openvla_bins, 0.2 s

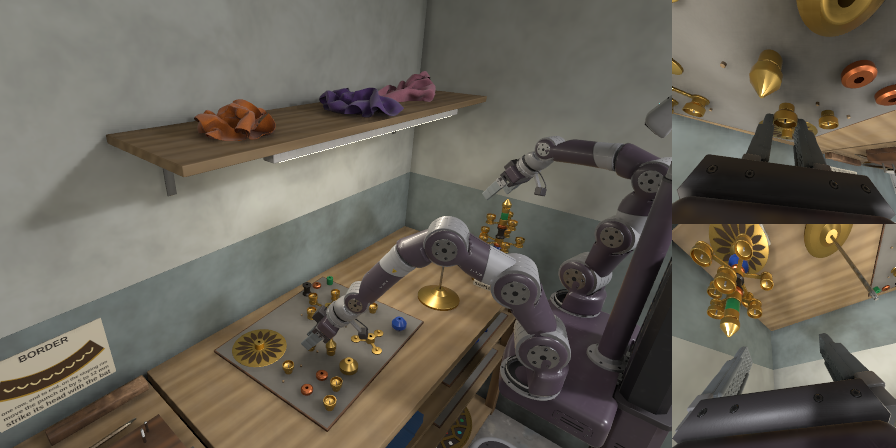R 530 -106 1323, -35 49 80, -83 22 -50, 94. L -72 323 1129, -58 62 53, -34 40 -85, 30. Base. Camera 843, 2 -90 -43

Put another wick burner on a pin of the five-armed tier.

128 128 128 128 128 128 255 139 109 141 127 137 134 0 128 128 128
